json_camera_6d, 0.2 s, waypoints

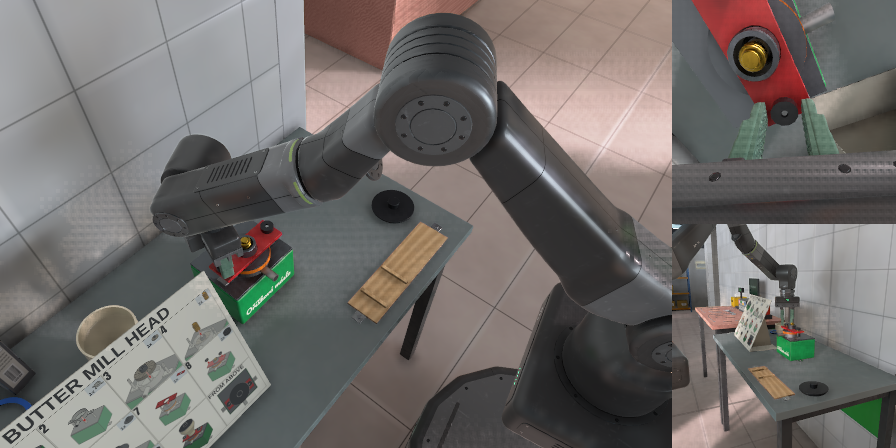R -193 65 865, -3 62 78, 52 68 -52, 31. Base. Camera 868, 3 -62 -78
{"arm": {"position": [-0.193, 0.065, 0.865], "rotation": [0.852, -0.393, 0.345, 0.523, 0.678, -0.517], "gripper": 0.031}, "base": [0.000, 0.000, 0.000]}

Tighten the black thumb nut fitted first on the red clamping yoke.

{"arm": {"position": [-0.193, 0.065, 0.865], "rotation": [0.852, -0.393, 0.345, 0.522, 0.678, -0.517], "gripper": 0.000}, "base": [0.000, 0.000, 0.000]}
